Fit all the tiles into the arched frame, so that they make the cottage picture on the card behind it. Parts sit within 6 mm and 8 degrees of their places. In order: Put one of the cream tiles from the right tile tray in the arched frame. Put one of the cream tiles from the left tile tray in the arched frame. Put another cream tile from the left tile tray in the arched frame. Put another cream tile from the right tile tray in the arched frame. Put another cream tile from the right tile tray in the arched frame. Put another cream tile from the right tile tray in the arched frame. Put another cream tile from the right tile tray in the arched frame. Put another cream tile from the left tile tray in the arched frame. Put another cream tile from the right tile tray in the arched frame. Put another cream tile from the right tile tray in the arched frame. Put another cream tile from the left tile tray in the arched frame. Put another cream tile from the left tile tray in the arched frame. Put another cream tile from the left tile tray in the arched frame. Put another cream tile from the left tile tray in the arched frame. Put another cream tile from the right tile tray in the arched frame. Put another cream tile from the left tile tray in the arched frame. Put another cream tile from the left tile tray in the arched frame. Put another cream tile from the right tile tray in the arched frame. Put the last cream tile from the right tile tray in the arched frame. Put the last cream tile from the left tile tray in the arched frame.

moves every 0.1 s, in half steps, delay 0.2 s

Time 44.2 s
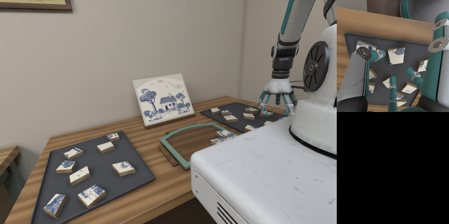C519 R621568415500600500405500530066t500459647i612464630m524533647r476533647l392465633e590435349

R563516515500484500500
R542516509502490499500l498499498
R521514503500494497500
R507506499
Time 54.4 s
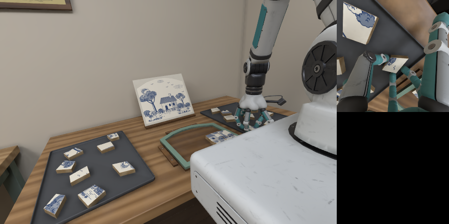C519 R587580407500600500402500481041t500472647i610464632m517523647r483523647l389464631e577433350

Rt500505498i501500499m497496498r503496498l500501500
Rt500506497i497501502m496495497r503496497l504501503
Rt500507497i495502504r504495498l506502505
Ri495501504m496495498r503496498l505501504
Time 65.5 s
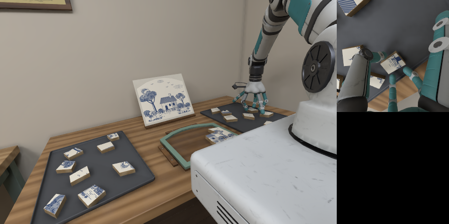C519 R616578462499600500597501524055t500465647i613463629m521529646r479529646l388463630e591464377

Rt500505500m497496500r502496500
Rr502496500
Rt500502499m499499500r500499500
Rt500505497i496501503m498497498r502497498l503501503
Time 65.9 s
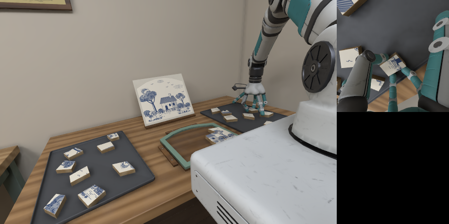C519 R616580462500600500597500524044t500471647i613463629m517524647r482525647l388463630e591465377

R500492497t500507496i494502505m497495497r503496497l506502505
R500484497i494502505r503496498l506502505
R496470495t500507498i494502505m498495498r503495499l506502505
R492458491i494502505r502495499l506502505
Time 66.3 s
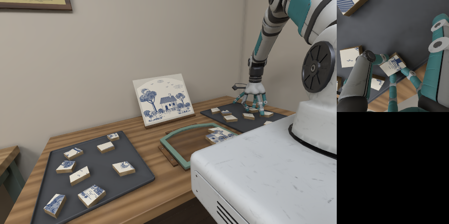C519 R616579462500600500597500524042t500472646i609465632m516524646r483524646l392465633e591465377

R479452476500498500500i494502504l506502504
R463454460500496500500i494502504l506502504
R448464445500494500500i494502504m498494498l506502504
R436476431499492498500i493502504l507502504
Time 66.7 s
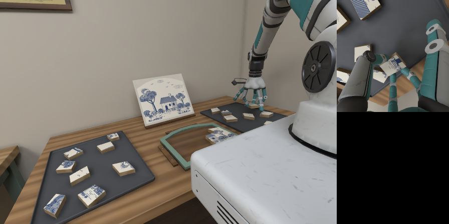C519 R613570458499600500597500525042t500472647i602467638m516524646r483524646l399467639e589458374

R431486425499492498500i493502504l507502504
R429494424498494501500i493502504l505502503
R431498425498494501500i495502503m499495498r501495498l505502502
R431498425500492500500
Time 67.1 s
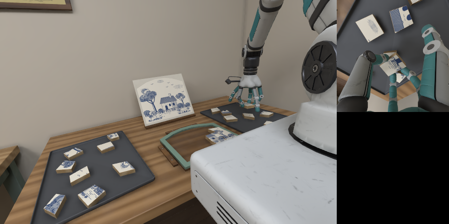C519 R599566443500600500595499530042t500472647i594469642m516524646r484524646l406469643e582445364

R431498425502492499500
R431498425502492496500
R429498424502492493500
R429498424503492492500
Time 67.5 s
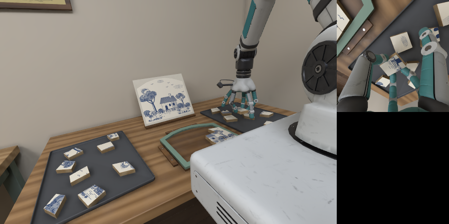C519 R584566427501600501594498535042t500471647i590471645m517524646r483524646l411471645e575435354

R431498425503492492500
R431498425502492493500
R431498425502494493500
R432500424503494492500
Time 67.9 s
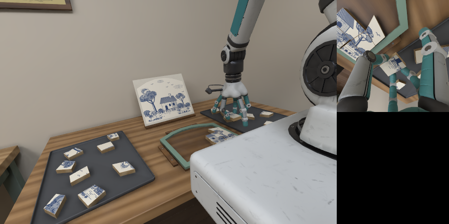C519 R568566411508600504591491541042t500471647i590471645m517524646r483524646l411471645e567428342

R432500424503492492500
R432502424502492493500
R432506427502492493500
R435510430501492492500
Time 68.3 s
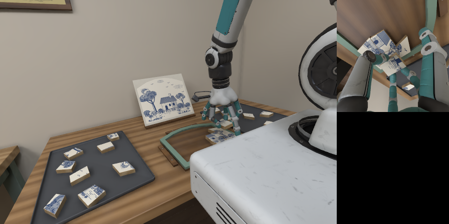C519 R553566394514599508587484546042t500471647i590471645m517524646r483524646l411471645e561424331

R445514439500494494500
R457518453502496496500i499500500m500494499
R474520470500498497500
R487518485
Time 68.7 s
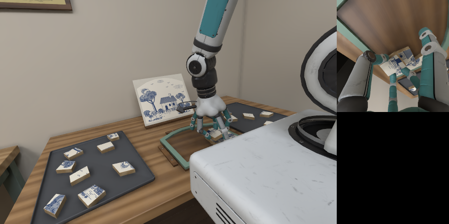C519 R540569380520597510584478550042t500471647i590471645m517523646r483524646l411471645e556423325

R498510494
hold
hold
hold
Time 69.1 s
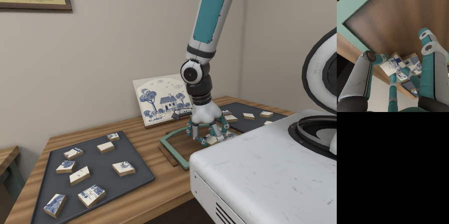C519 R537572376521597510583477550042t500471647i589471645m517523646r484524646l411471645e553424327

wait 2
R504500502
hold
Rt500508497m499495498r500495499
R503498500
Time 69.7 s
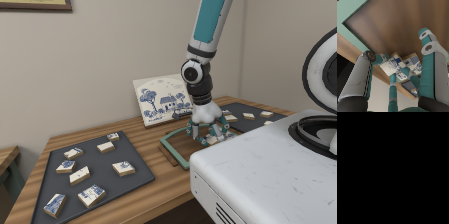C519 R537572377521597510583477550042t500471647i589471645m517523646r484524646l411471645e553424327

hold
R503502500
R503506500
R504512499
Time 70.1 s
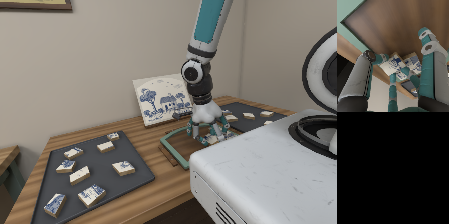C519 R537572377521597510583477550042t500471647i589471645m517523646r483524646l411471645e553424327

R504516499
R502516499501500502500
R500510500
R506506498
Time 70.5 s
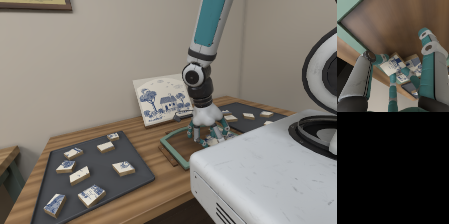C519 R537575377521597510583477551042t500471647i589471645m517523646r483524646l411471645e551425329

R512502495
R513500497
hold
hold
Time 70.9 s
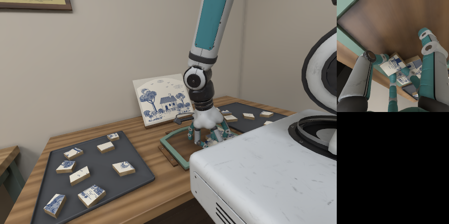C519 R538577377520597511583477550042t500471647i589471645m517523646r483524646l411471645e551425331

Rt500506497m499496499r500496499
R504500499t500502499m500499500r500499500
Rt500499500m500501500r500501500
hold
R503500497500498500500m501501500r499501500
Rt500499500m501501500r498501500
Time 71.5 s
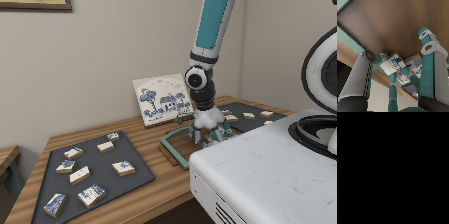C519 R539577377520597511583477550044t500469647i589471645m517524646r484524646l411471645e551425331

R503498500t500497500i502499499m502502500r498502500l498499499
R501496502t500496500m503503500r498502500
R501492502i505498497l495498497
R503486500500502500500t500499499i513496492m501501500r499501500l489496494
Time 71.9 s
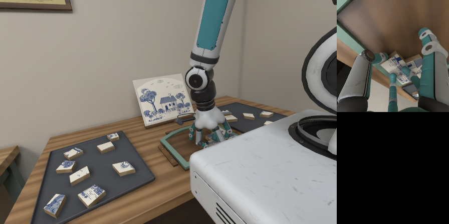C519 R539577376520597511583477551048t500467647i590471645m519525646r482526646l410471644e551425331

R508474503i516495490r499501500l487496492
R518464511500504503500t500499499m500501500r498502500l485496490
R536464524500510506500t500498500i508497494m501502500r498503500l488496491
R552470537500516506500i506498495r498502500
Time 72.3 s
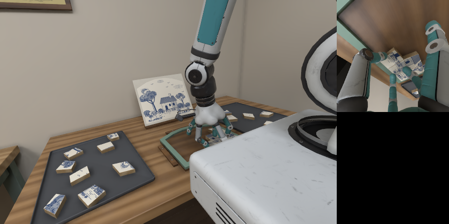C519 R540573377520597511584477550052t500465646i603466636m520527646r481527646l399467638e553424328

R570478551499520508500i506498496m501502500l496498496
R579488559499522511500
R585494562501524510500i503499498l498500499
R585498562499524508500
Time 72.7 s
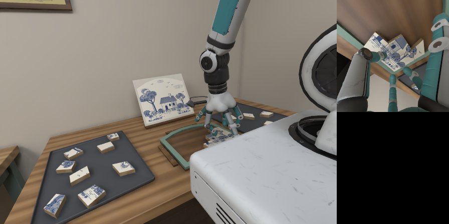C519 R552567386515599508591483539056t500464646i611464631m521529646r479529646l389463630e560422325

R585498562498524510500
R585500562498524510500
R585500562498526507500
R585498562498526507500
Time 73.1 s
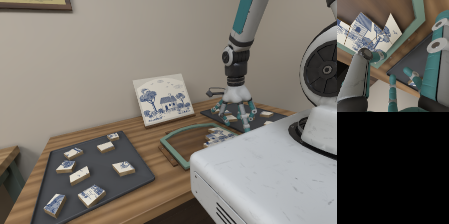C519 R570567400508600504597492522057t500464646i613463629m521529646r479529646l387464629e566424333

R585498562498524507500
R583498560498524507500
R583500560498524504500
R582500562500524503500
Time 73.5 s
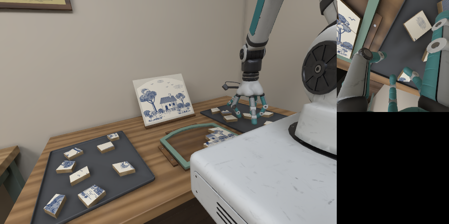C519 R588567414502600501600498503057t500464646i613463629m521529646r479529646l387464629e574429344

R580502560500524500500
R582504559502524499500
R580508560502524499500
R578512557502524499500
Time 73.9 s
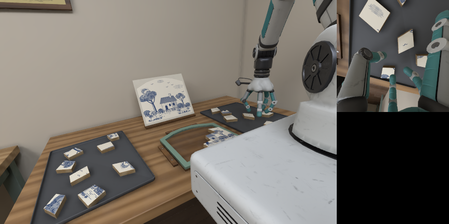C519 R608568430500600500598500482057t500464646i613463629m521529646r479529646l387464629e585439356

R567516548502520499500
R552518537502516499500
R534516524502510499500
R519512513502506499500
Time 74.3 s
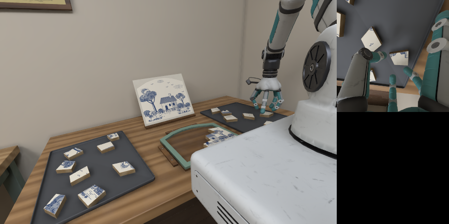C519 R622571441500600500595500468057t500464646i613463629m521529646r479529646l387464629e592447363

R507504505
R502500499
R499498498500500500500
hold
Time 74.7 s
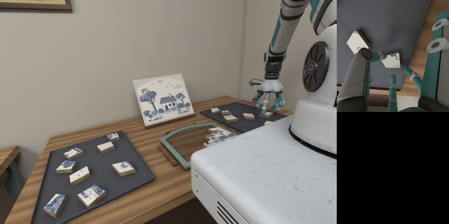C519 R626573444500600500593500464057t500464646i613463629m521530646r479529646l387464629e594452367

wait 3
R499496496
R496496495
hold
hold
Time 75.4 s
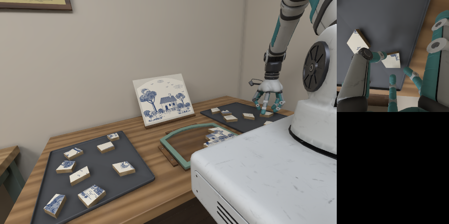C519 R626573444500600500593500464057t500464646i613463629m521530646r479529646l387464629e594452367

hold
R500510497
R502522499
R500524500
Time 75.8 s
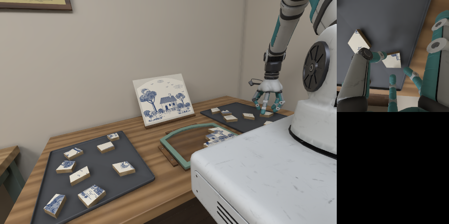C519 R625574443500600500593500464057t500464646i613463629m521530646r479529646l387464629e594451366

R499520498t500501500m499499500r501499500
R500514497t500505500m497496500r503496500
R500506497502502499500
Rt500505500m497496500r503496500
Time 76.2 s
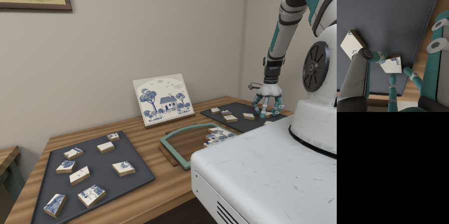C519 R626579444500600499593500464056t500464646i613463629m521529646r479529646l387464629e595454368

R499498498t500505500m497496500r503496500
Rt500502500m499499500r501499500
Rt500502499i499501501m499498499r502498499l502500501
Rt500505497i496502504m497496497r503495497l505501504
R499492498i494502505m497496498l506502505
